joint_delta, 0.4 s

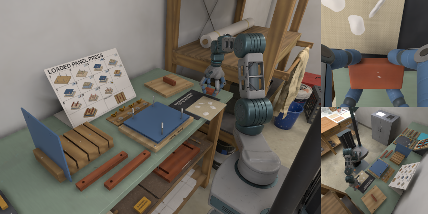R joints 52 -12 23 92 0 64 -1, 482 -394 50, 1 -1 -100, 78 -63 1, 62, tips 0 -40 157, 40 0 157, 0 41 157, -41 0 157. Torso joints 545. Base. Camera -32 687 666, 54 -65 -54, -76 -65 2

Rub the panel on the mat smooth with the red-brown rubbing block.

R485433324742498443620485t500523491i465500484m500465484r537500483 B500500500
